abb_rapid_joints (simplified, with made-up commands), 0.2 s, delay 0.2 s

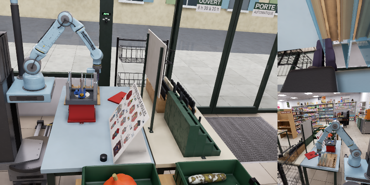R joints -6 30 -8 115 -3 39 75, 519 2 908, 3 0 -100, -100 2 -3, 3. Torso joints 501. Base. Camera 423 -1762 1625, 22 88 -42, 98 -20 9
MoveAbsJ [-6.4,30.4,-7.9,115.0,-2.9,38.6,75.2], v10, fine, tool0;
g_MoveTo 3.3;
Set_torso [501.2];
Set_base [0.0,0.0,0.0];

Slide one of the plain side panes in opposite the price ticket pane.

MoveAbsJ [-7.3,26.3,-9.0,113.3,-5.6,45.3,74.1], v200, fine, tool0;
g_MoveTo 0.0;
Set_base [0.0,-0.1,0.0];
